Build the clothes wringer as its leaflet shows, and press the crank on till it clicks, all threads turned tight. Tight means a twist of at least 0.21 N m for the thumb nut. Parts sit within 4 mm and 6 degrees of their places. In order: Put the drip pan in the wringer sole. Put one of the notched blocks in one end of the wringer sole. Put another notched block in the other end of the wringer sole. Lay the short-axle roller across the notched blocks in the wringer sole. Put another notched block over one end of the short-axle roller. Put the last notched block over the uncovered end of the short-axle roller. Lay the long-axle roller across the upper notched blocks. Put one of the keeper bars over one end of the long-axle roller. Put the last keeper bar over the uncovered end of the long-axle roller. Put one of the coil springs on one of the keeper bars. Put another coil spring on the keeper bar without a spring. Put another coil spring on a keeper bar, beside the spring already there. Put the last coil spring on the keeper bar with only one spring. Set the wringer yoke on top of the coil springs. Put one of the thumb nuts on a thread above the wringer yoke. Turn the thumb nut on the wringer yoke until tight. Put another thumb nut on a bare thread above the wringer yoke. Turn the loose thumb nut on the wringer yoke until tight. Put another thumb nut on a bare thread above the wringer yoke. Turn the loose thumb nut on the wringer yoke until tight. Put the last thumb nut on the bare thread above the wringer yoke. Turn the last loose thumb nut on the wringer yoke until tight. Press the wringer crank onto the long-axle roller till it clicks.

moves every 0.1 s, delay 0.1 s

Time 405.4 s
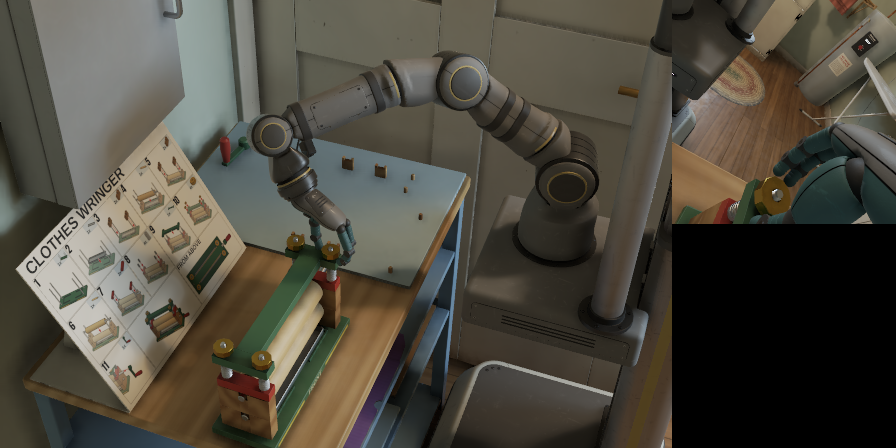C540 R496761547501600500578499437037t513514605i518564606m504565605e546707588

R500500501500501500500i500494500
Rt500505500i500494500m500495500
R500500501499502500500t500500499i500494500m500495500
R500499501499503500500i500499499m500495500
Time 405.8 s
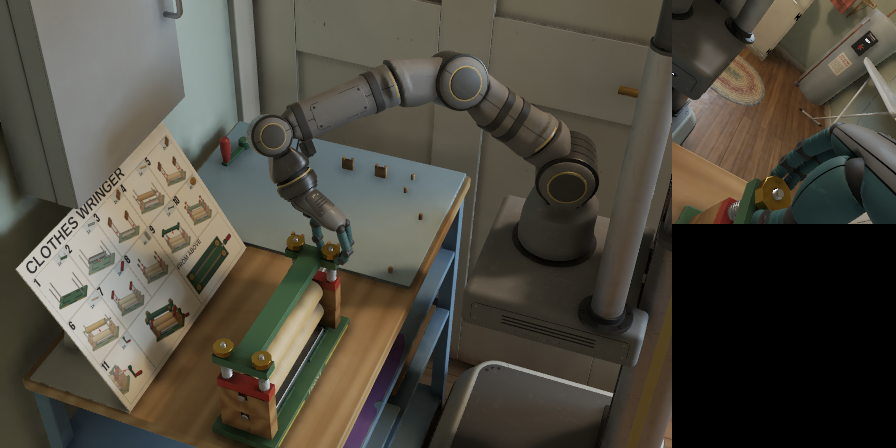C540 R496761547501600500578499437027t513519605i518558606m504559605e546707588

R500500501500509500500m500495500
R500499501500518500500i500500499m500495500
R500499501500534500500t500503500i500495500m500500499
R500499501500549501500t501509499i500492499m500499499
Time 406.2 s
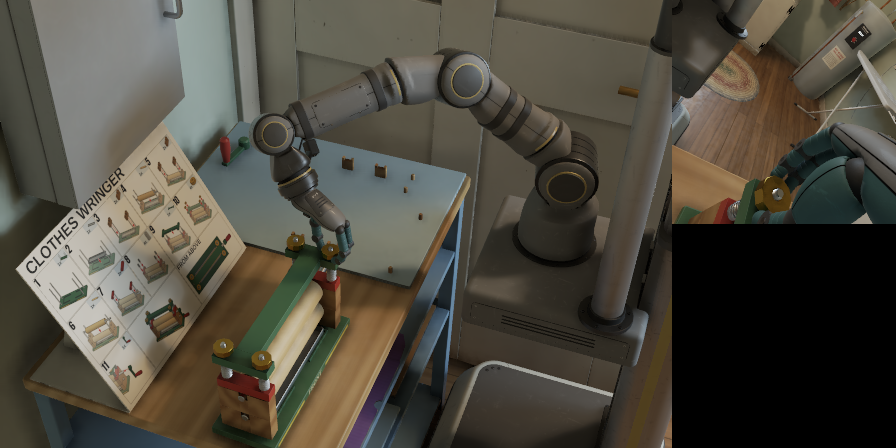C540 R496761546501600500573499432025t513518604i518558605m504555606e547706589

R500499501500563501500t501514497i499490498m500497498
R500499501500573500500t502514497
R500500501499578500500t503514497i499491497m500496499
R500500502499581500500
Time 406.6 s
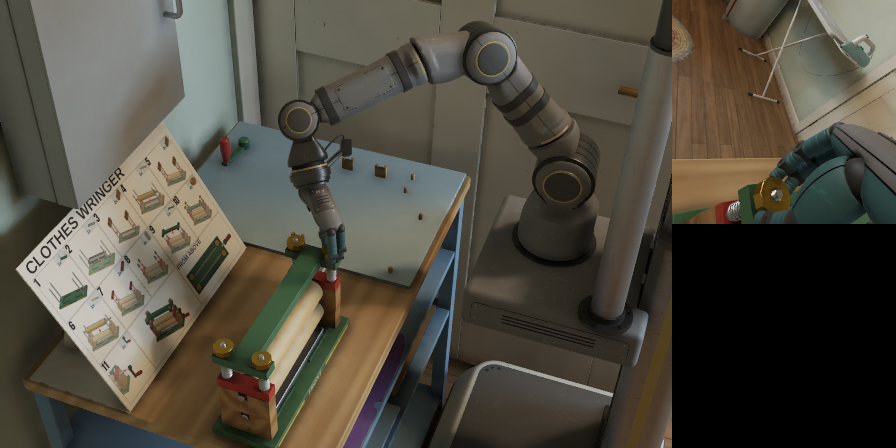C540 R496761546500600500525500403023t511519604i518555605m503554605e559696593

R500500502500582500500
R500500502500581500500
R500499502500572501500
R501499502499561502500
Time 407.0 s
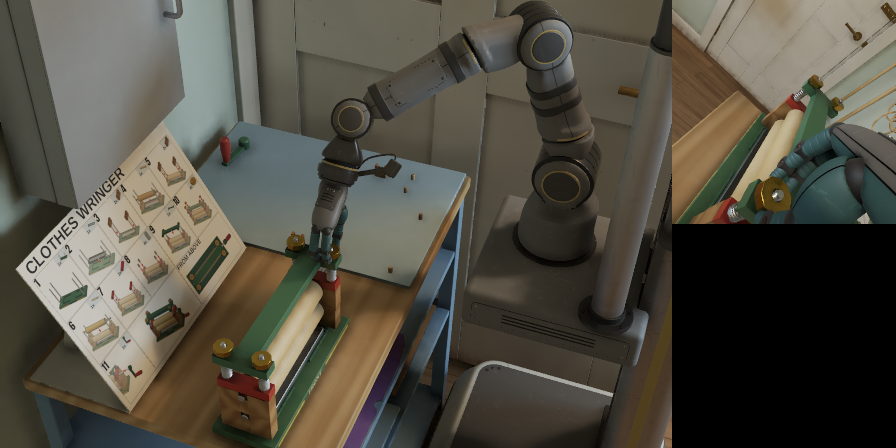C540 R495761546501600501443501418022t511520604i518555605m503554605e578686587

R501499501499552502500
R501500500499548501500
R501500500499547501500i500489497
R500499500500547501500
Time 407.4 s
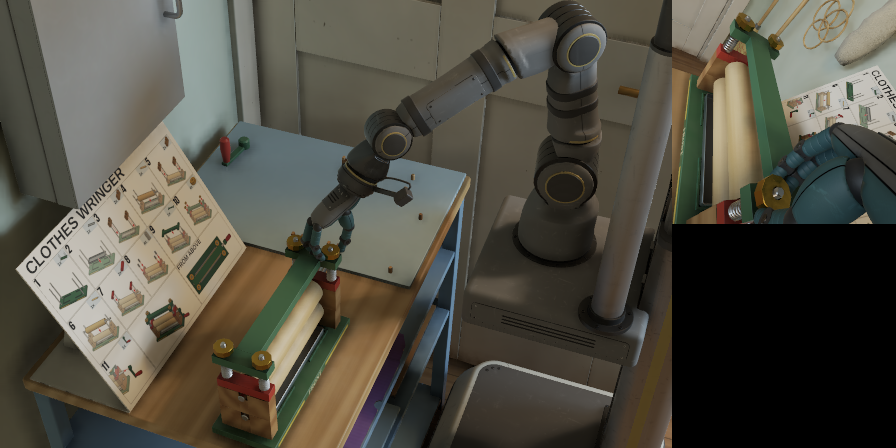C540 R496761547501600500406501465022t512521604i518556605m503555605e588685582

R500499500500550501500
R500499500501559501500
R499499500501569501500
R499499501501577502500
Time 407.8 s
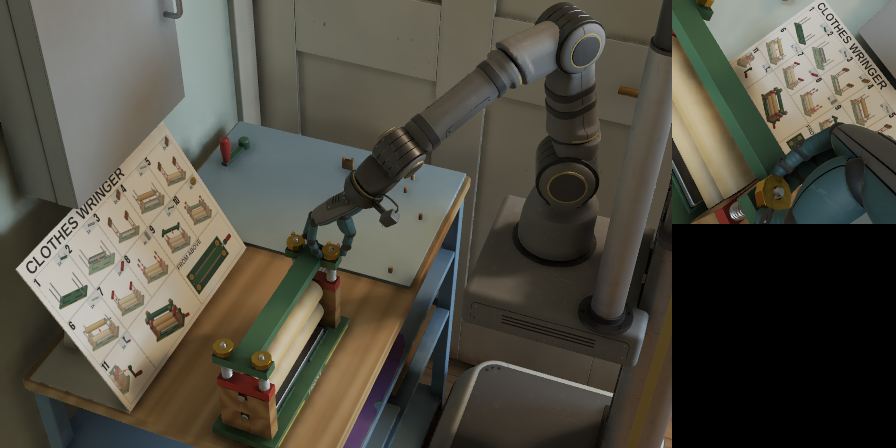C540 R496761547501600499401502516022t512521604i519557605m503555605e585685582

R499499501502581502500
R499499501502582502500
R500499501502582501500t505513497
R500500501502582500500
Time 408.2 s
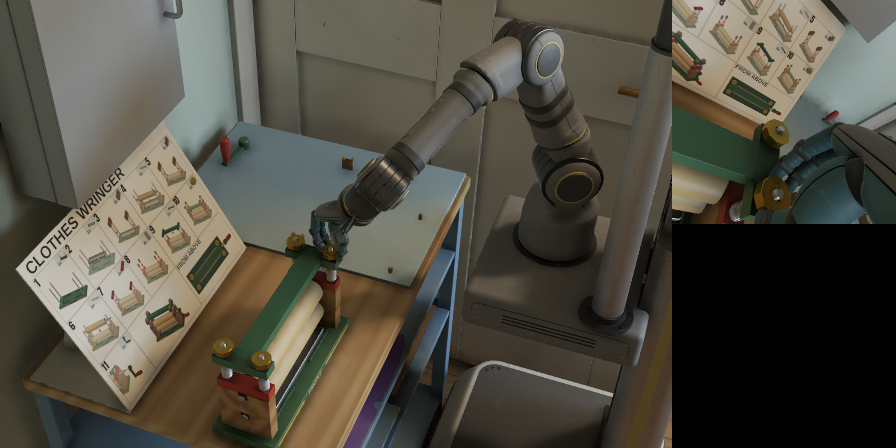C540 R496761547500600498444501583022t511520604i519555605m503555605e568691578

R501500501502576500500
R500500500502555499500
R500499500502532499500
hold
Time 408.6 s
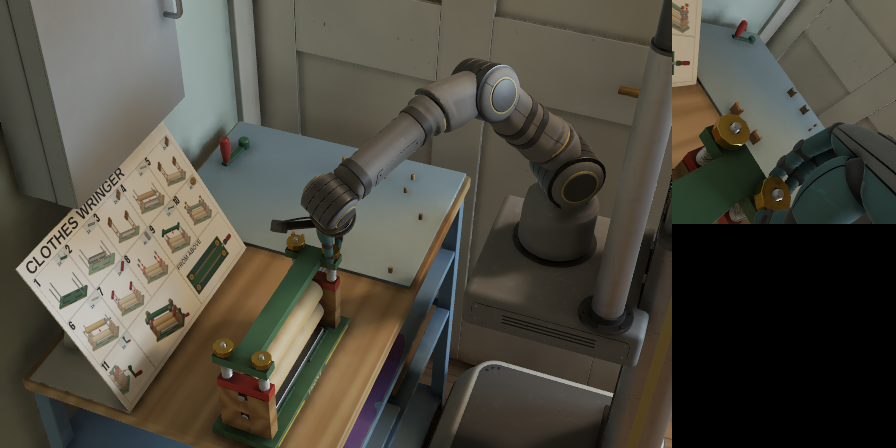C540 R496761547499600500520500598022t512520604i519555605m503555605e553702570

hold
hold
hold
R499499501500491500500t503509498i499492498m500497499
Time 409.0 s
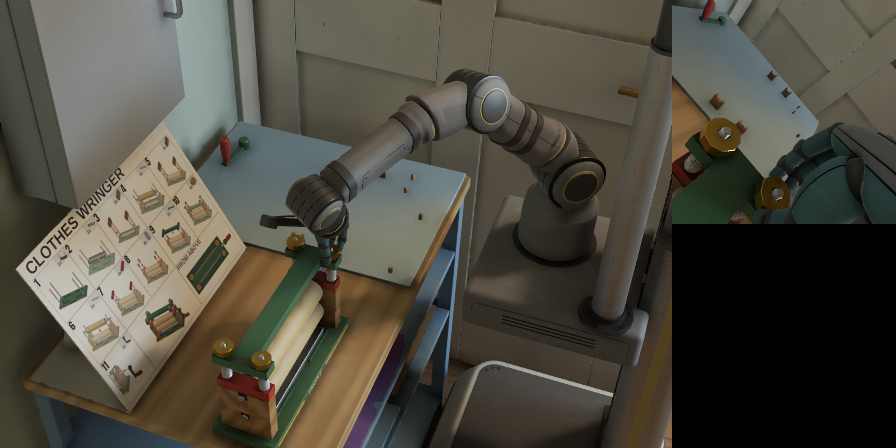C540 R496761547500600501532499595022t512520604i519556605m503555605e551704569

R499499501500480500500t501503500i500498500m500499500
R499499501499460500500t500499500i500501500m500501500
R499500501500443500500t500498500i500501500m500502500
R499500501500430500500t500498500i500501500m500502500
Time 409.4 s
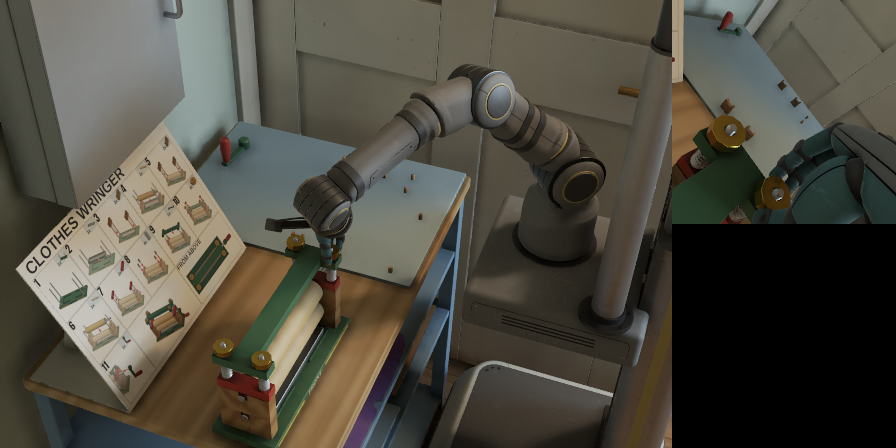C540 R496761547500600501516499599024t513519605i518557606m503555606e554702570

R500499500500423500500t500498500i500502500m500502500
R501499501500421500500t500495500i500506500m500507500
R501499501500421500500
R502499501500423501500t500498500
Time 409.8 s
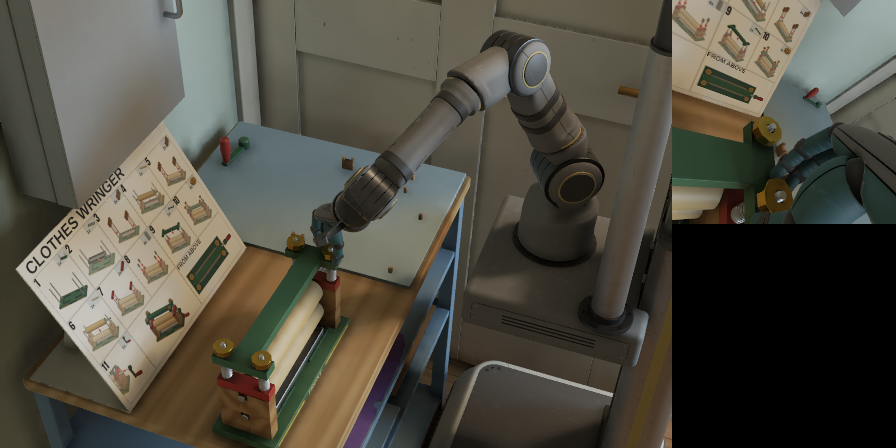C540 R495761547500600500444500583030t513516605i518560606m503559606e568691577

R502499500500426501500
R501499501500433501500i499501500
R500499501500442501500
R498499501499449501500
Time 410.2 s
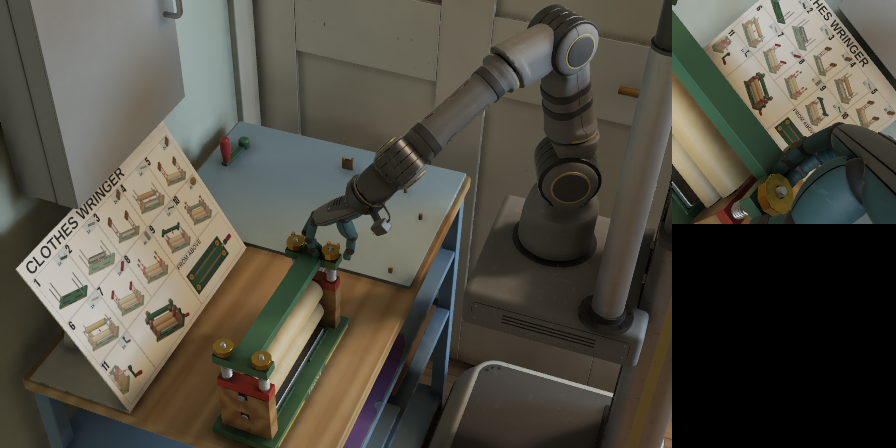C540 R496762547501600500402501518037t513514604i518564606m503564605e585685581

R497499501499453501500
R497499501499453501500m501500500
R498498501499453501500i500500499
R498498501499451501500
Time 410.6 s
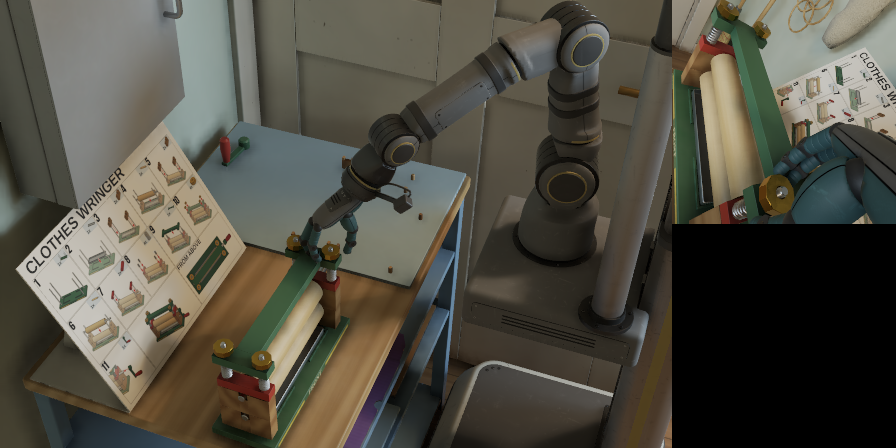C540 R496762547501600500406501466037t513514604i517564606m503564605e588685582

R499498500499443501500m500501500
R499499499499433501500
R499499500498425501500i500500501
R499499500498421500500e436526525
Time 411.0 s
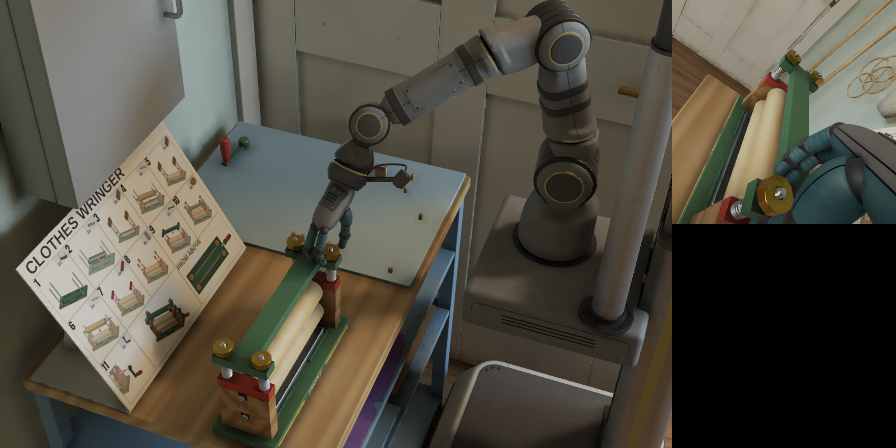C540 R496761547501600501438501421037t513514604i517564605m504564605e580686585

R500499501498420500500
R500499502499420500500
R500500503499420500500
R500500503500423499500
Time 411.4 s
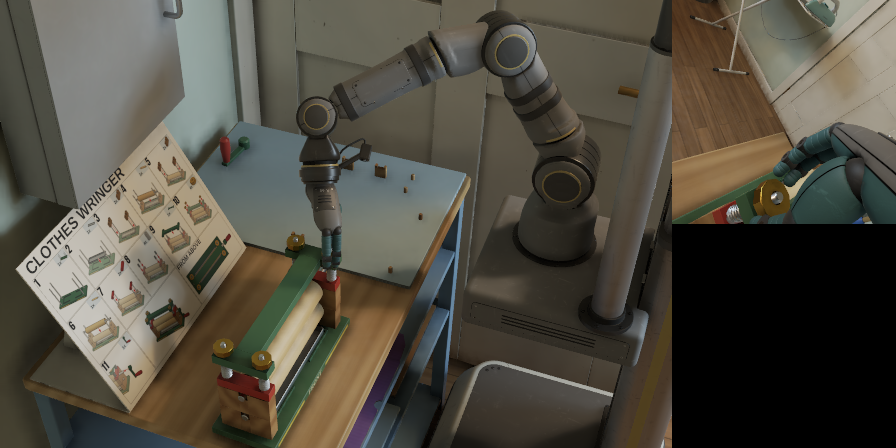C540 R496761546500600500517500401037t513514604i517564606m504565605e561694592

R500501503501441499500
hold
hold
hold
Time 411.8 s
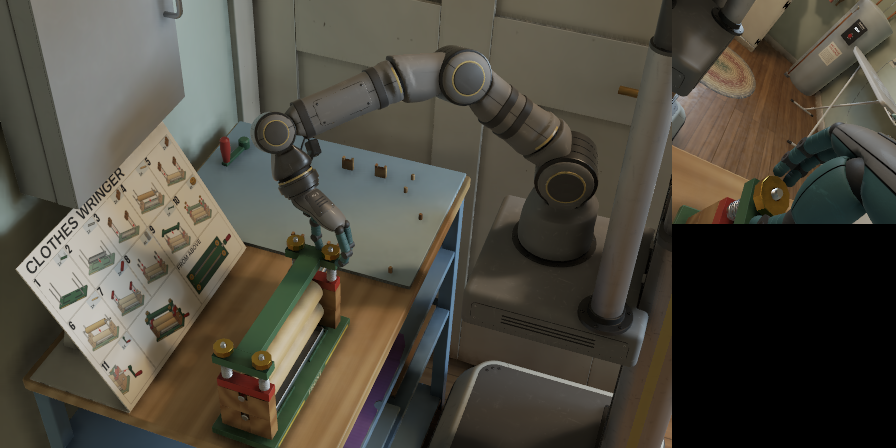C540 R496761547501600499575499434037t513514604i517564606m504565605e546707589

R501500502500498500500
R500500501
hold
Rt500502500i500496500m500498500
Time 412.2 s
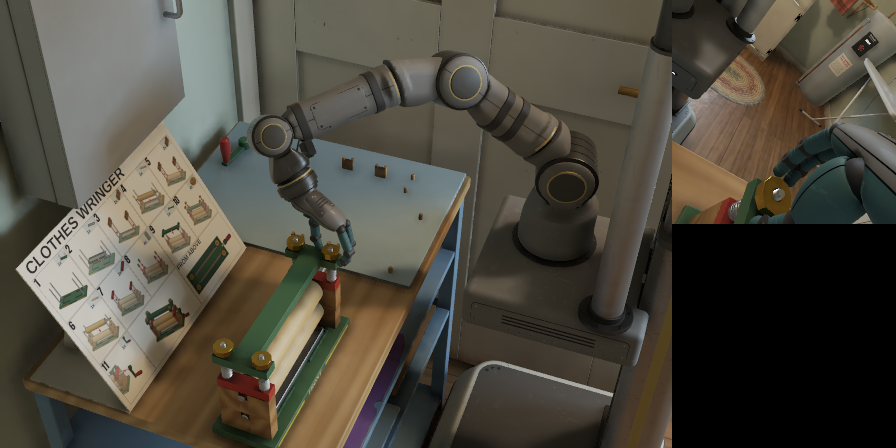C540 R496761547501600500578499438037t513514604i517564606m504565605e546708589

R500499501t500505500i500494500m500495500
R500499501500501500500t500505500i500494500m500495500
Rt500505500i500493500m500495500
R500499501500502500500t500504500i500493500m500495500
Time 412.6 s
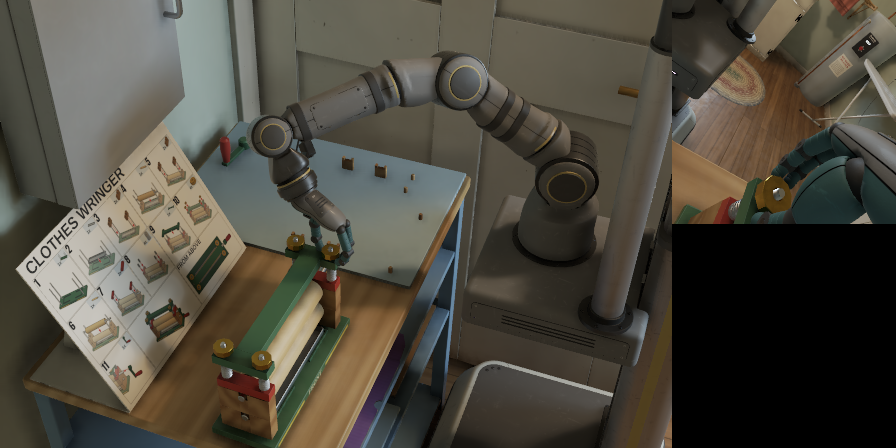C540 R496761547501600500578499438029t513518605i517559606m504561605e546708589

R500499501500502500500t500499500i500498500m500495500
R500499501500503500500m500495500
R500499501500508500500i500499499m500497500
R500499501500517500500t501510499i500490498m500498499
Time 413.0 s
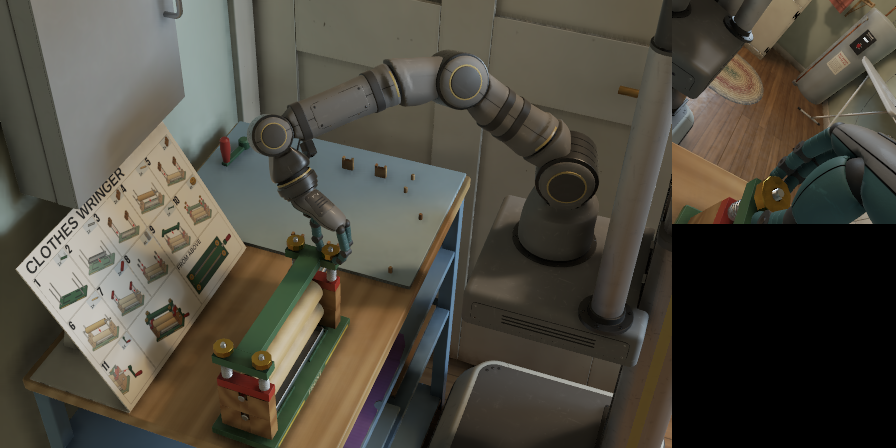C540 R496761547501600500577499436026t512518605i517557606m504556606e546707589

R500499501500532500500t501518496i500485496m500495498
R500499501500547500500t502524493i499482494m500493497
R500499500500562500500m500492497
R499499500500571500500
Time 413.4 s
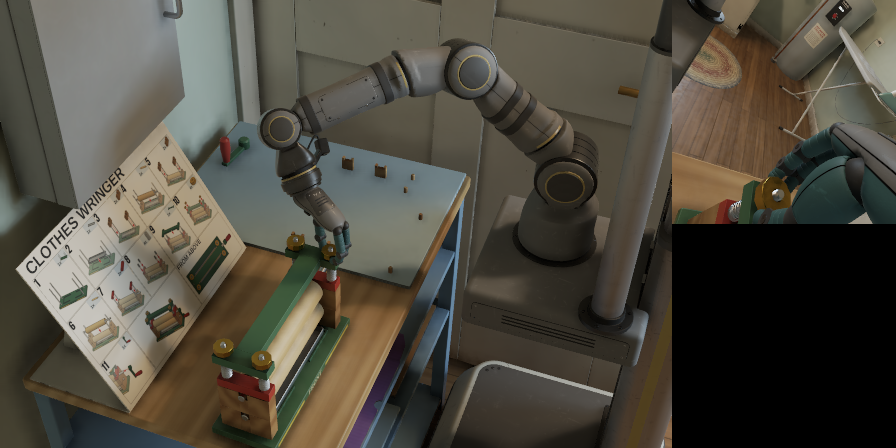C540 R496761547501600500558499419023t512520605i518555606m504555606e551703592

R499499500500577500500
R499499501500579501500m500494497
R499500502500580501500
R499500503500579501500
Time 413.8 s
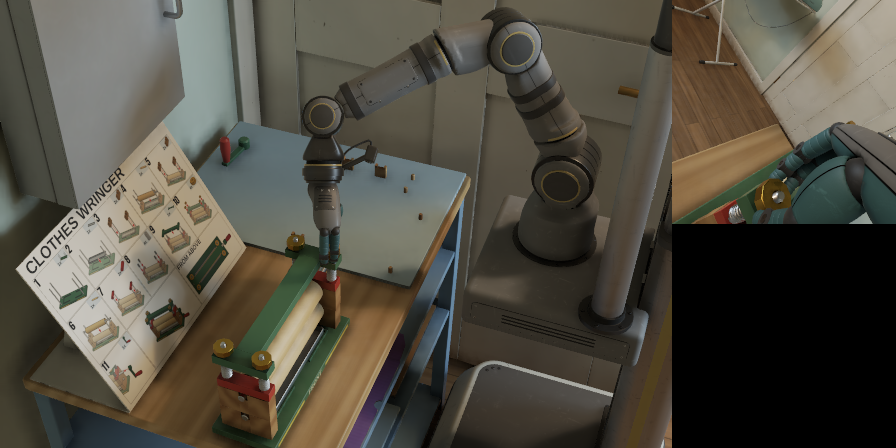C540 R496761546501600500486500401022t512519605i517554606m503554605e568690591

R499499503499571501500
R499499503499561501500
R499499502499552501500
R500499502500548501500
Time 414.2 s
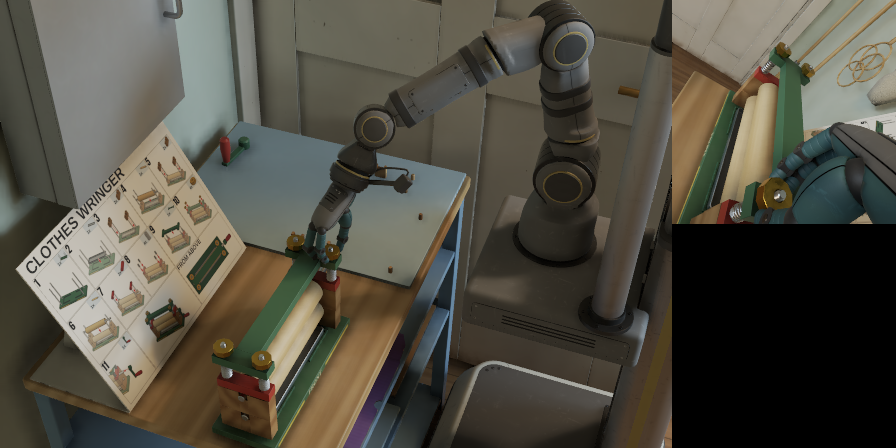C540 R496761546501600500420501440022t512521604i517555606m503556605e585685584

R500499501500546501500
R500499502501546501500
R500499502501548501500
R499499502501557501500
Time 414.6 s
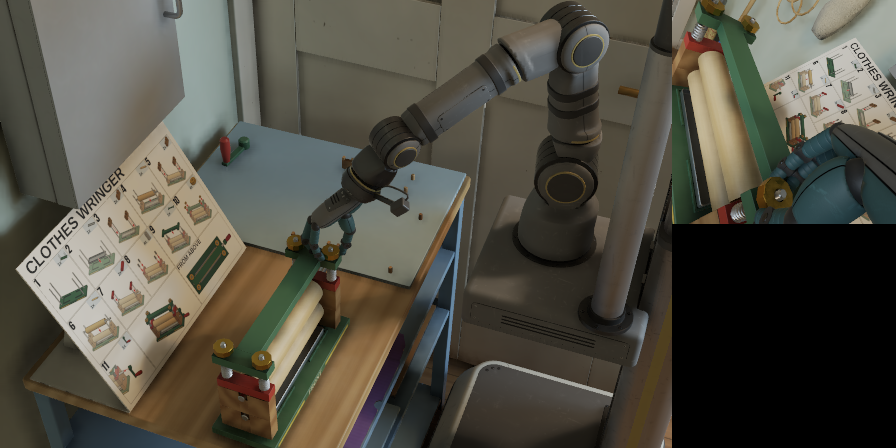C540 R496761546501600499401501485022t512521604i517556606m503556605e588685582

R499499502501567501500
R499499502502575501500
R499499502502579502500
R500499502502580501500
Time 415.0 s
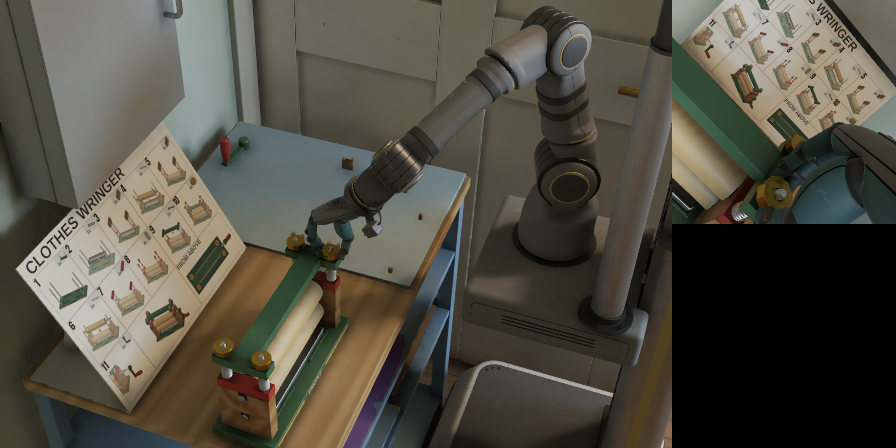C540 R496761546501600498412502547022t512521604i517556606m503556605e579686581

R500499502502578501500
R501499502502568500500
R502499502502555500500
R503499502502536499500t507520494i499483494
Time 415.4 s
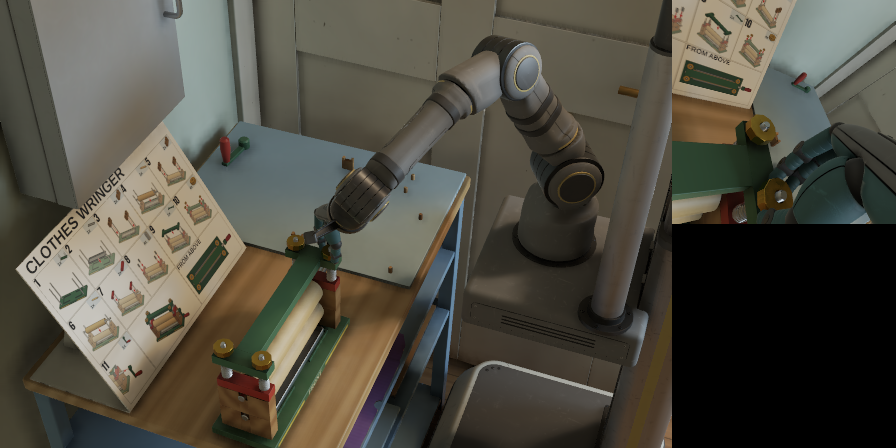C540 R495761547499600499474501597022t509521604i518555606m503556605e561695575

hold
hold
Rt510521494
R502499501500501500500
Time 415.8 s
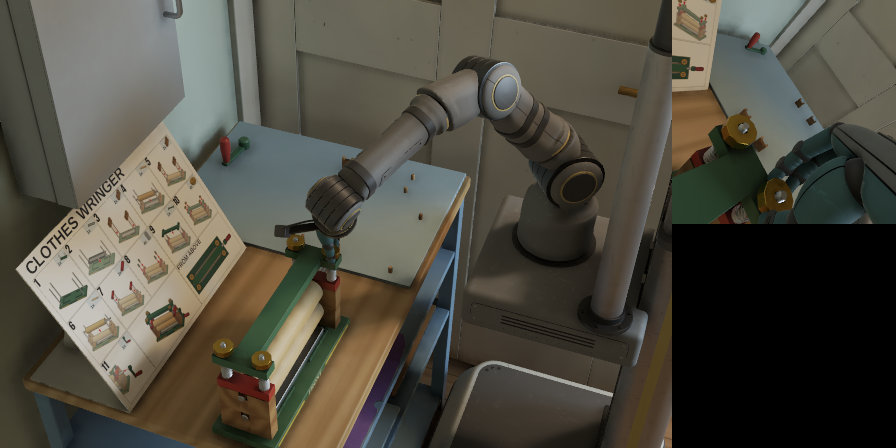C540 R495761547499600501504499600021t508521604i519554606m503556605e555700571

hold
hold
R502499501500515500500
R502499501500528500500t510522493i498483494m501493498
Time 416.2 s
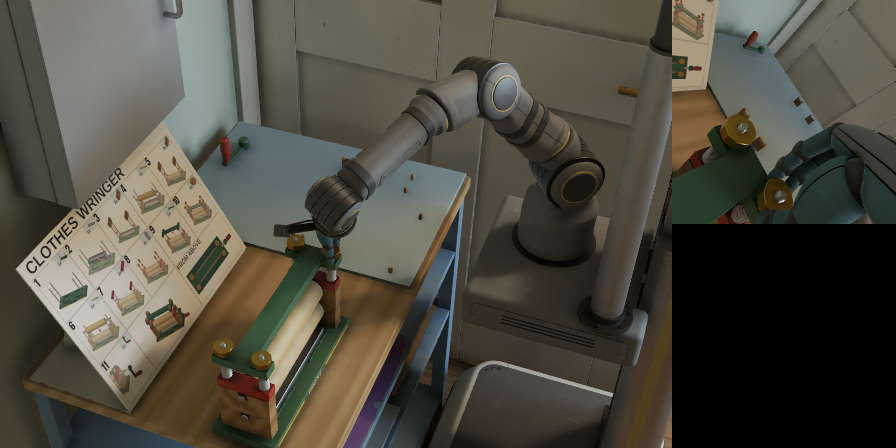C540 R495761547499600501505499600021t509521604i519554606m503556605e555700571

R502499501500529500500
R503499501500520499500
hold
hold
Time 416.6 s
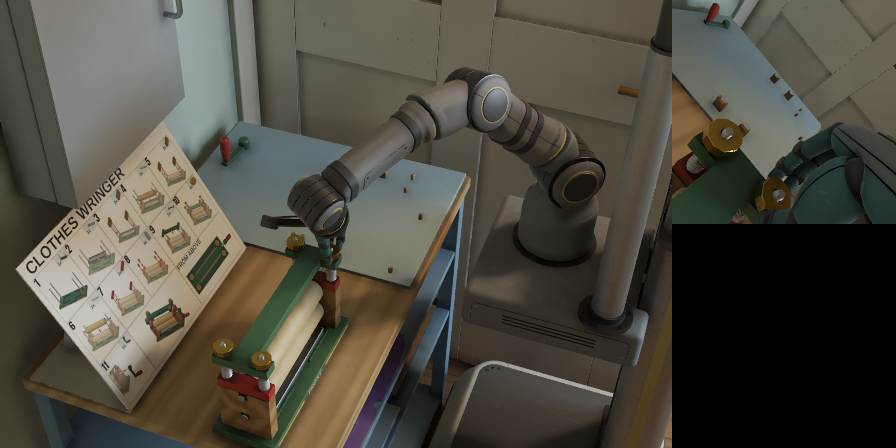C540 R496761547500600501531499595022t510520604i519554606m504555605e552704569

Rt511523493m500494498
hold
Rt509517495i498486495m500495498
Rt503506499i499495499m500498500
R500499501t500499500i500501500m500501500
R500495500t500499500
R500490501499499500500t501499500i500502500m500502500
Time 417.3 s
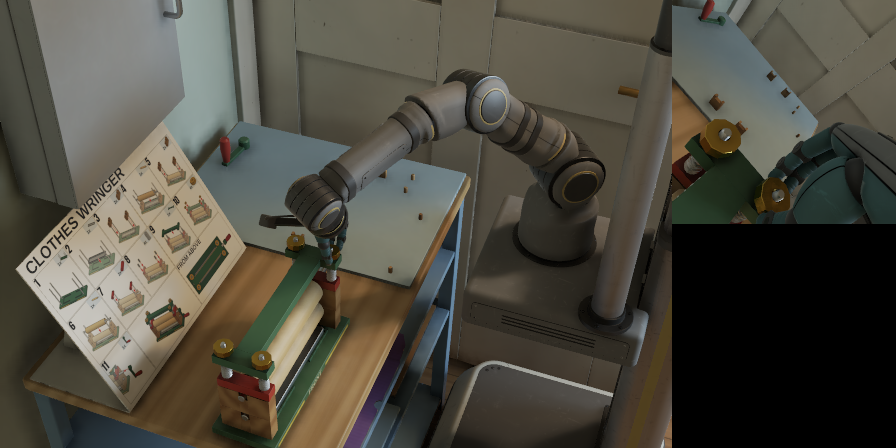C540 R496761547500600501532499595024t509519604i518555606m504556606e551705569

R501480505499496499500t501498500i500502500m500502500
R503471510499491498500t501495500i500506500m500506500
R505465518500485495500t502491500i500512499m500510500
R506463525500478493500t502494500i499509499
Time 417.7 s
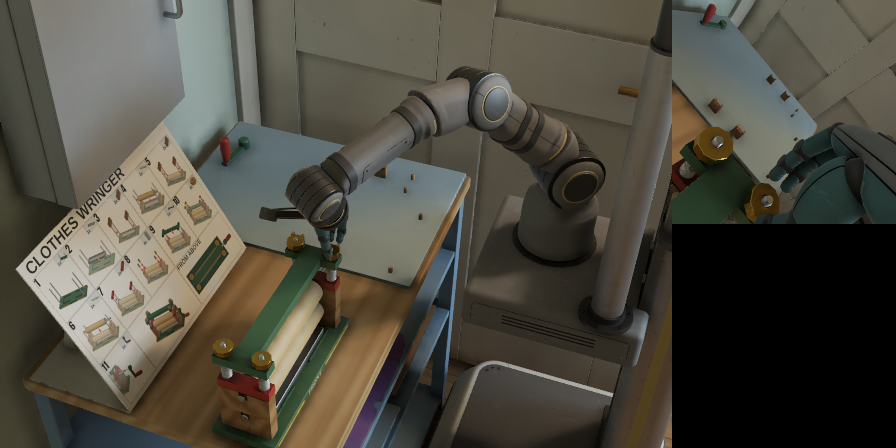C540 R496757548501600500529499596030t509517604i519559606m504559606e552703570

R507468532500471490500t502497500
R507475538500466488500t502500500
R506484542500464487500
R505491545500463487500
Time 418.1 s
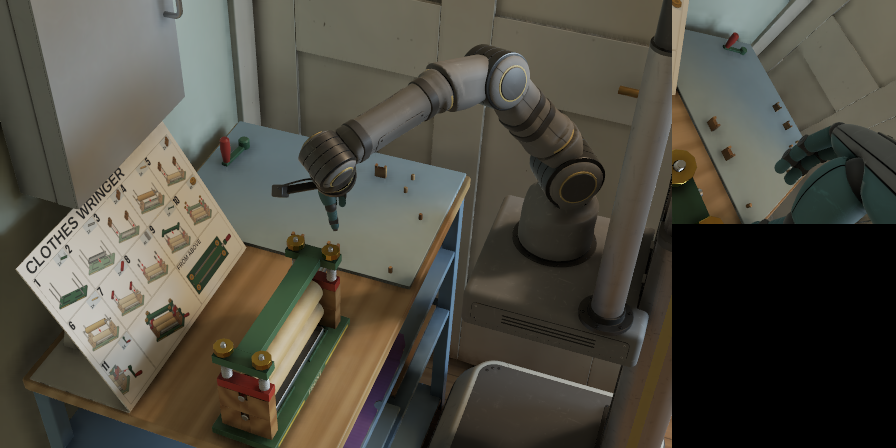C540 R498747556509600501503498600044t512511604i518568605m504567606e560696575

R504496548500462487500
R502499551500462487500
R499502554501461488500
R497505557501461489500
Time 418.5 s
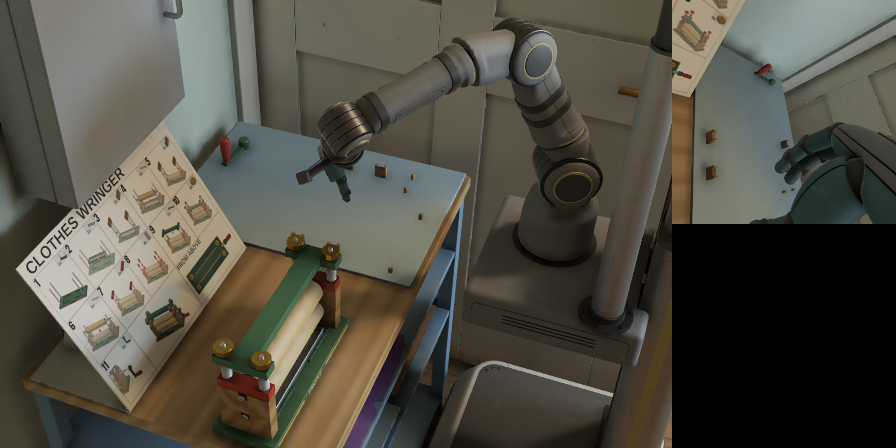C540 R500745570521597507464501593044t513511604i518568605m504567606e570689581

R493508562501461490500
R490511566501461492500
R485515571501461494500
R481518574501462496500
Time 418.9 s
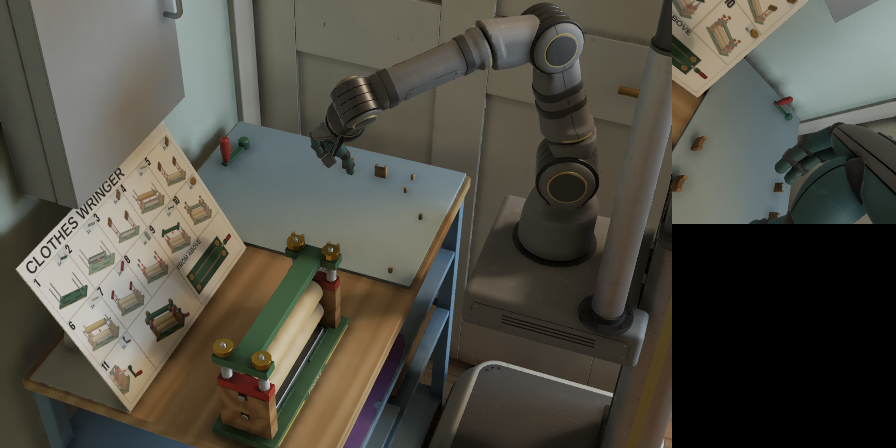C540 R498747588527595518430507571044t513511604i518568605m504567606e580686584

R477522577501464499500
R473526578502467501500
R469529578502470503500
R466532577502473505500
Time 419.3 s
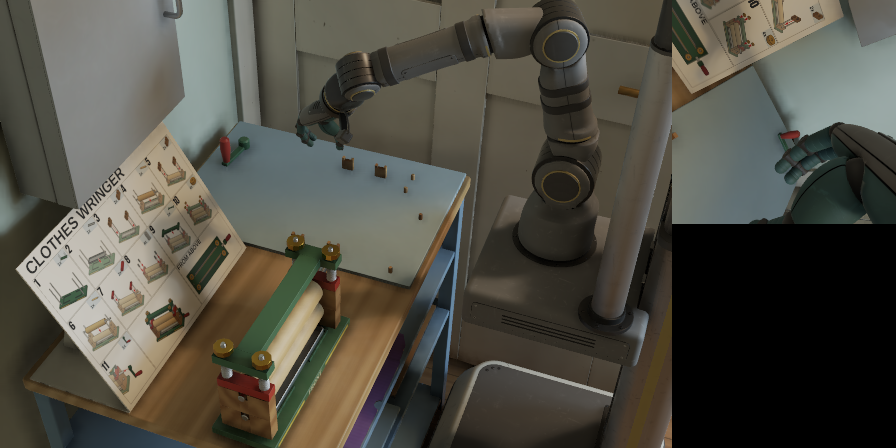C540 R492753611522594528409509539044t513511604i518568605m504568606e582686587

R463534575503476507500e469515538
R461536573503479508500
R459538571503482509500
R457539570503485509500
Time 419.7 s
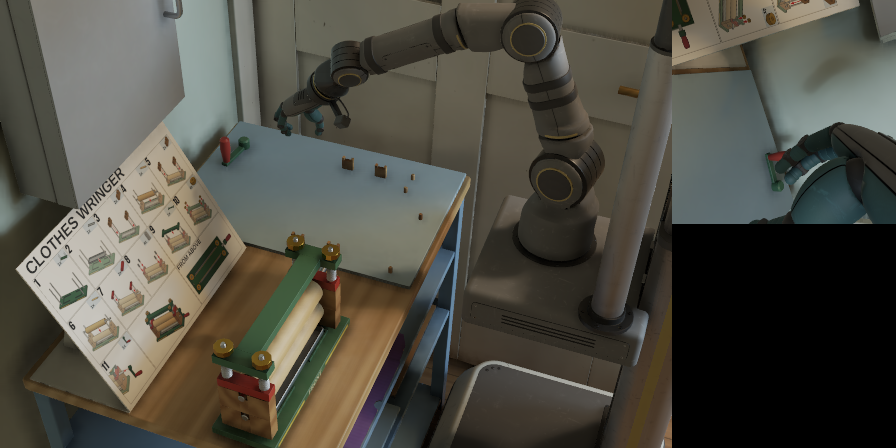C540 R481763634508593535401504513044t513511604i518568605m504568606e574689597

R455540568503487509500
R453542567503489509500
R452544564502491509500
R453546561502494508500
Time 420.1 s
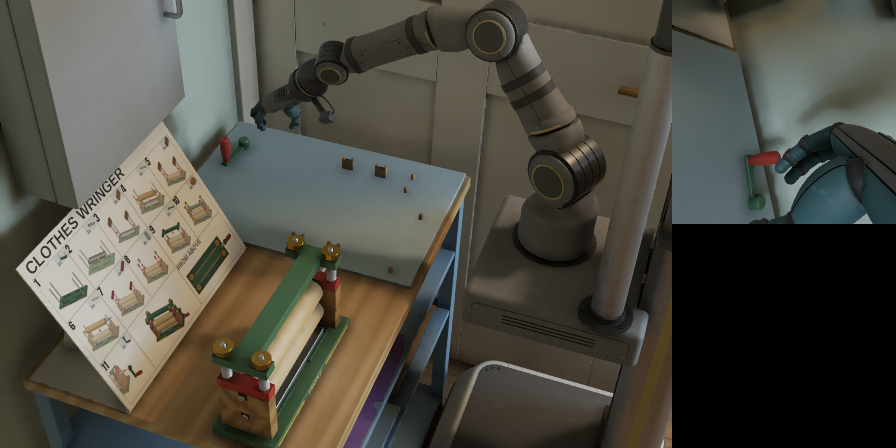C540 R467774655495592538400496498044t513511604i518568605m504568606e563701615

R457546554501496507500
R464544546501498505500
R474539534501499504500
R482531523
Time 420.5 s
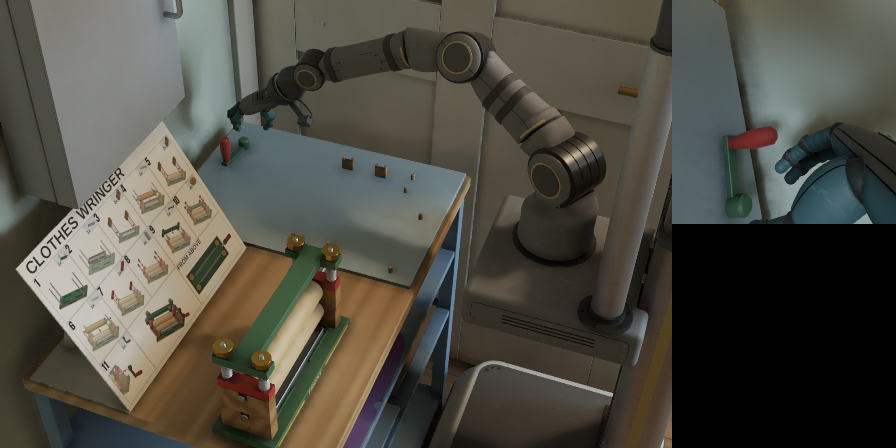C540 R453788672486591539401489492044t513511604i518568605m504568606e554724629

R490520512
R495511506500500501500
hold
R499501500
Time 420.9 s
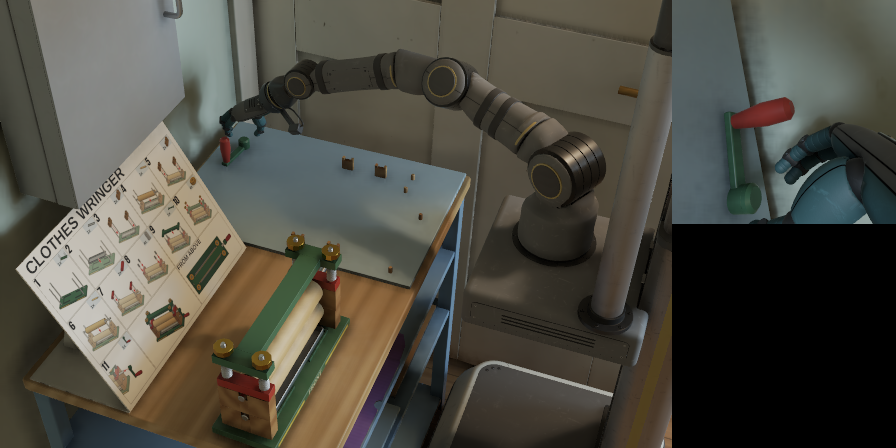C540 R449795678485591540401487491044t513511604i518568605m504568606e550737630

hold
hold
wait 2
R501500499
hold
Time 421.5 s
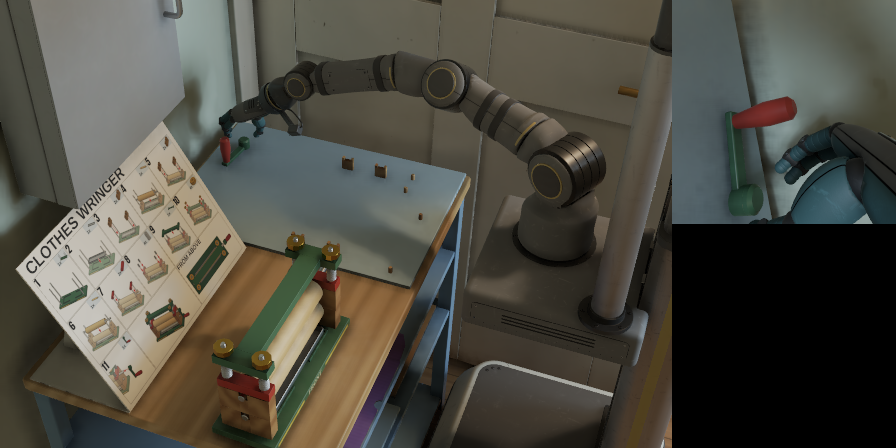C540 R448796678484591539401486491044t513511604i518568605m504568606e550737630

hold
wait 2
R500502500t500505500i500495500m500495500
R499505500t500506500i500496500m500498500
R499510500t500502500i500498500m500498500
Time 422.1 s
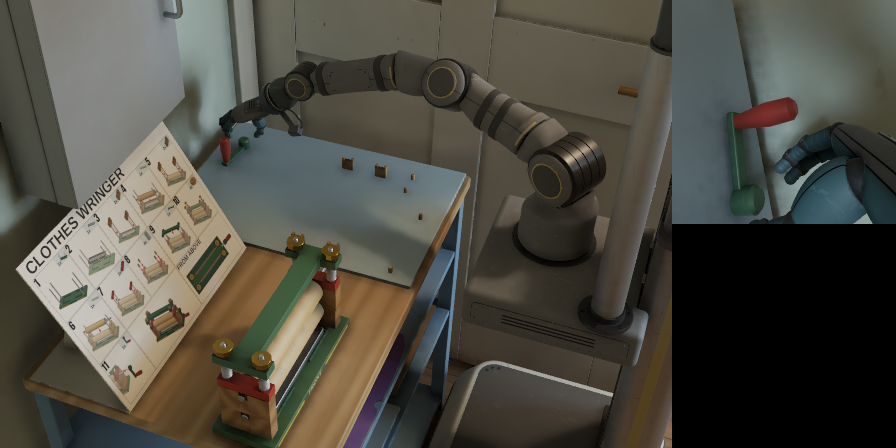C540 R449796678484591539401487491042t513512604i518567605m504567606e550737630

R500514500t500503500i500498500m500498500
R500514500t501510498i500493499m500495499
R500512500t500504500i500497500m500498500
R500508500t500498500i500501500
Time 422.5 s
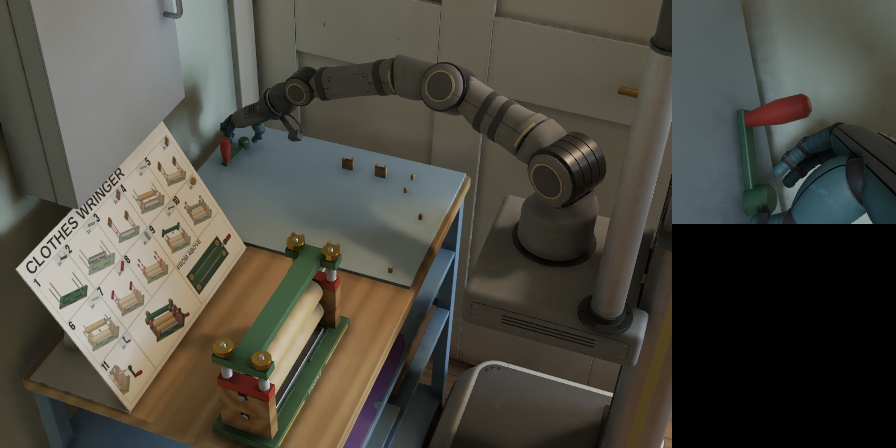C540 R448799678484591539401487491032t513518604i518562605m504563605e549739630

hold
Ri500502500
hold
hold
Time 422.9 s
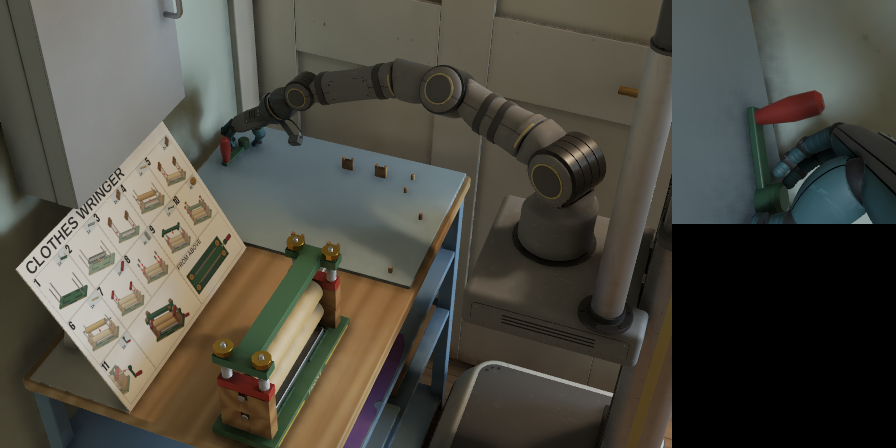C540 R448802678484591539401486491033t513516604i518563605m504562606e549740630

Rt500505500i500496500m500495500
hold
Ri500496500m500494499
Rt500504500i500496500m500494500
Rt500503500i500496500m500495500
